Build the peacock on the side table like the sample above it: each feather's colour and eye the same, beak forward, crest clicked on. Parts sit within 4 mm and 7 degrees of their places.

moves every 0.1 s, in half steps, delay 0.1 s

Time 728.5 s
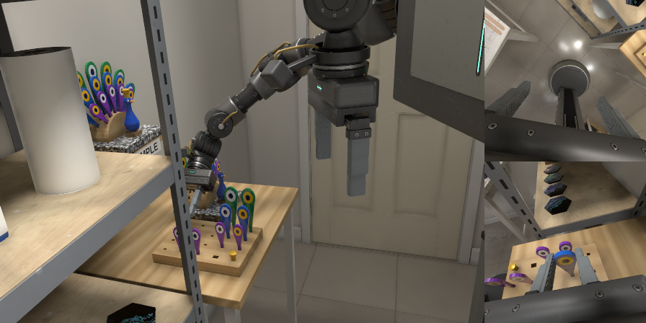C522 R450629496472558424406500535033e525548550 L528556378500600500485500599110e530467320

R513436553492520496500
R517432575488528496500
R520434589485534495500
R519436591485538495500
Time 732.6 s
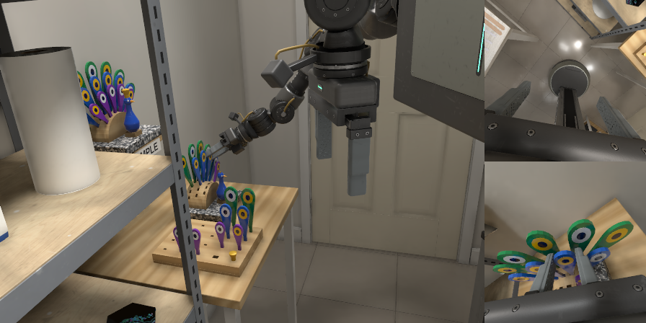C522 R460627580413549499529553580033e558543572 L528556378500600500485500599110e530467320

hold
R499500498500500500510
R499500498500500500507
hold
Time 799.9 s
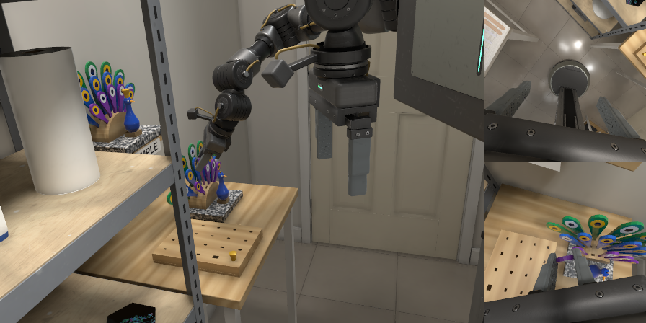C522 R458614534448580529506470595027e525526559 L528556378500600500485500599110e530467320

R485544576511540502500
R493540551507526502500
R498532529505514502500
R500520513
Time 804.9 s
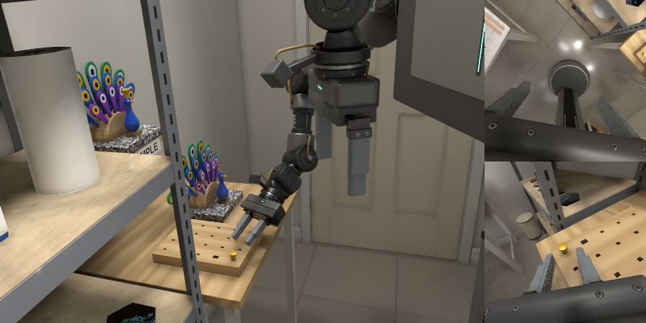C522 R487648479441543431424500565037e541563552 L528556378500600500485500599110e530467320

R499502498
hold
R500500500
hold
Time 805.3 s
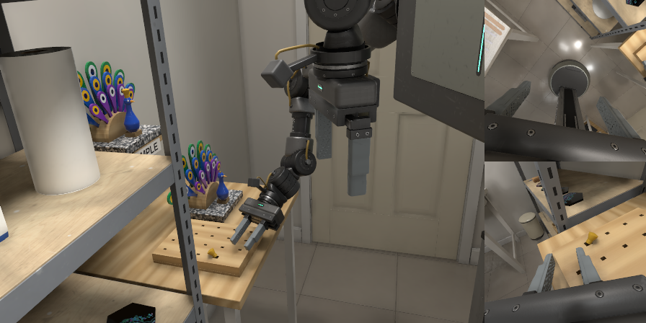C522 R487648478442542431423500564037e540563552 L528556378500600500485500599110e530467320

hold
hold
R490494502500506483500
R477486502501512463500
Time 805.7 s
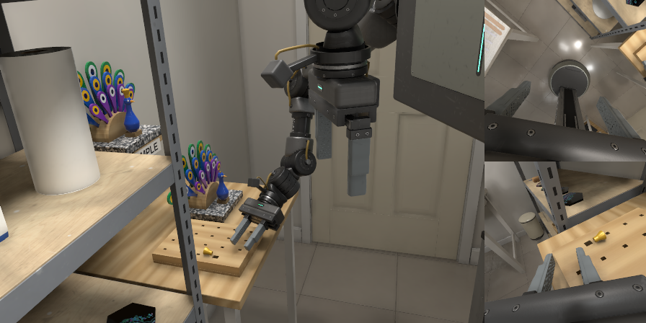C522 R487648478442543431424501564037e540562552 L528556378500600500485500599110e530467320

R465480502505522445500
R463482503509530431497
R463480505512540423500
R466482506516544422500e430434477
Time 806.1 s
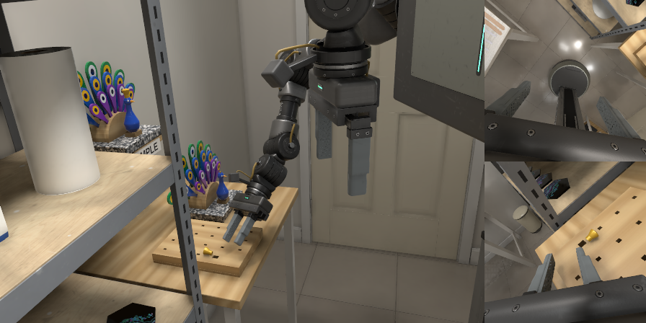C522 R480645479453567442442527577034e531549555 L528556378500600500485500599110e530467320

R467484508522550426500e419444455
R465484509526554431500e414454434
R462488508530558436500
R460492506534560441500
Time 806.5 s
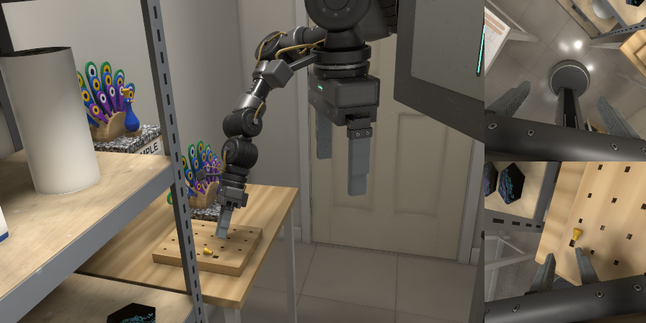C522 R473642481477591465490533594034e515539543 L528556378500600500485500599110e530467320

R459500504536558448500
R463510503535552457500
R477520500526536471500
R491524499515522484500
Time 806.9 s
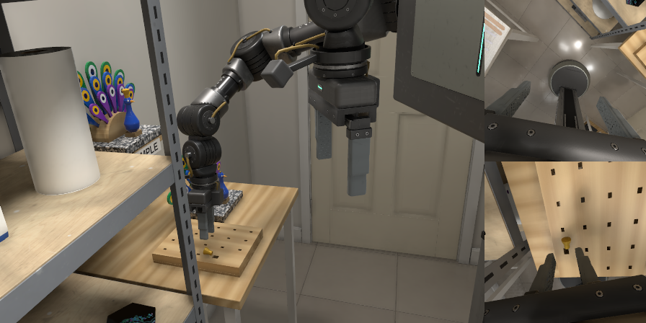C522 R465643482501600491534508594034e502539520 L528556378500600500485500599110e530467320

R500518500508510493500
R503508501504504499500
hold
hold
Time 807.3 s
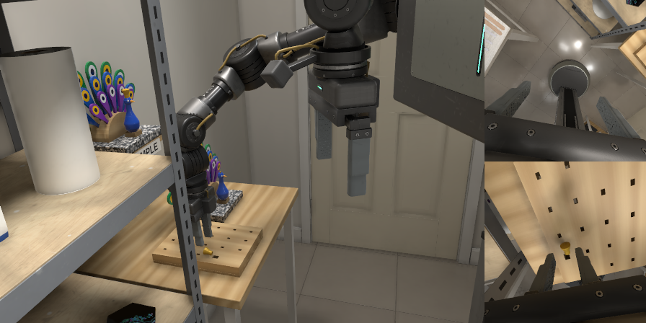C522 R465645482506600496541502591034e501541515 L528556378500600500485500599110e530467320

R499524498
R499544498502498499500
R502550499
R499536498
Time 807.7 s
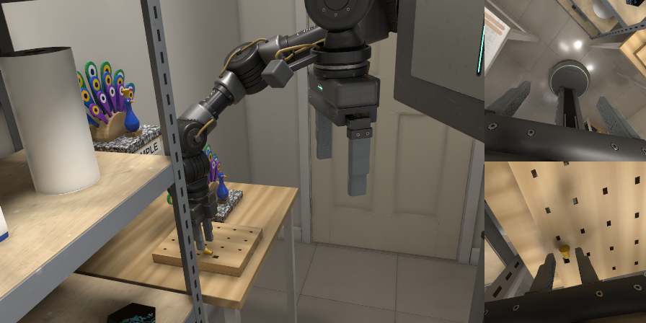C522 R465651482506600497540501592034e501546511 L528556378500600500485500599110e530467320

R502522499
hold
hold
R500498500501500502466
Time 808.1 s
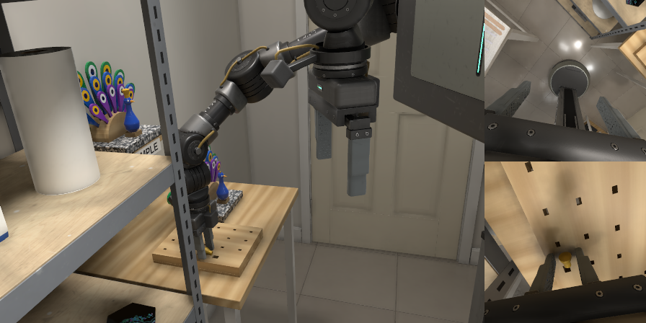C522 R465655482506600497540501592034e501548510 L528556378500600500485500599110e530467320

R500500500
hold
hold
hold
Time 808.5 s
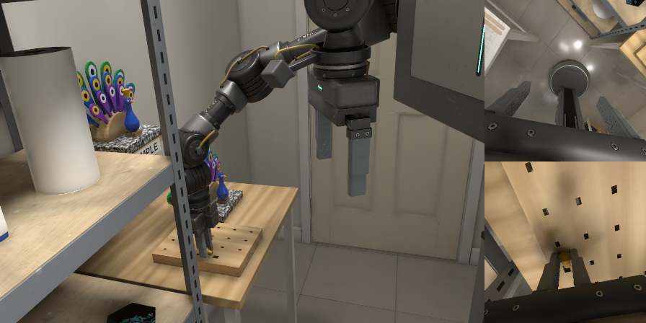C522 R465655482505600497540501592019e502547510 L528556378500600500485500599110e530467320

hold
R500478506500498504500
R501458519501498508500
R500440545503496520500
R501434566505492532500
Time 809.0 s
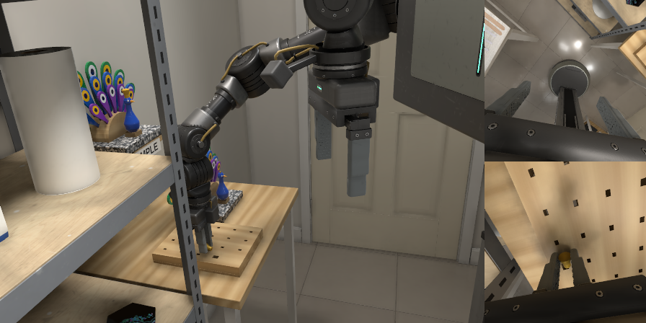C522 R465650484501600498539502592019e503542520 L528556378500600500485500599110e530467320

R501430585508488544500
R502430591510486550500e560448627
R503432595510486556500e576456625
R503436595511484558500
